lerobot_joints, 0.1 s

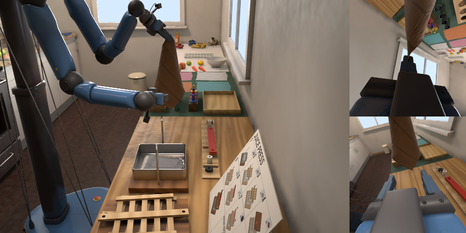R joints 16 13 74 75 -95 -95, 532 -120 228, 17 95 -26, 98 -17 0, 70. L joints -29 26 117 -45 -109 -144, 577 107 456, 62 42 -67, -57 82 -1, 2. Torso joints 842. Base. Camera 652 -1465 709, -3 92 -40, 100 2 -3
{"right_j1.pos": 15.7, "right_j2.pos": 12.6, "right_j3.pos": 74.3, "right_j4.pos": 74.7, "right_j5.pos": -94.6, "right_j6.pos": -94.7, "right_grip.pos": 74, "left_j1.pos": -29.4, "left_j2.pos": 25.7, "left_j3.pos": 116.9, "left_j4.pos": -45.1, "left_j5.pos": -109.2, "left_j6.pos": -144.2, "left_grip.pos": 2, "t1.pos": 842.2, "forward.pos": 0.0, "left.pos": 0.0, "turn_left.pos": 0.0}

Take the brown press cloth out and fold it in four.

{"right_j1.pos": 15.7, "right_j2.pos": 12.6, "right_j3.pos": 74.3, "right_j4.pos": 74.7, "right_j5.pos": -94.6, "right_j6.pos": -94.7, "right_grip.pos": 74, "left_j1.pos": -29.4, "left_j2.pos": 25.7, "left_j3.pos": 116.9, "left_j4.pos": -45.1, "left_j5.pos": -109.2, "left_j6.pos": -144.2, "left_grip.pos": 0, "t1.pos": 842.2, "forward.pos": 0.0, "left.pos": 0.2, "turn_left.pos": 0.0}
